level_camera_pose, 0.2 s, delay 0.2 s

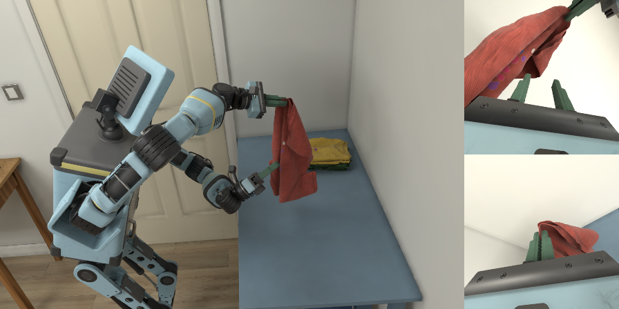R 99 614 1153, 92 30 24, 4 55 -84, 4. L 59 815 1078, 83 -52 19, -15 -55 -82, 44. Base. Camera 1157, -6 57 82, 99 11 0
R525653538592530524504555416004 L515704519583448519485445418044 B500500500

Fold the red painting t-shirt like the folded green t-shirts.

R525653538592530524504555416003 L517701520580447527477431432044
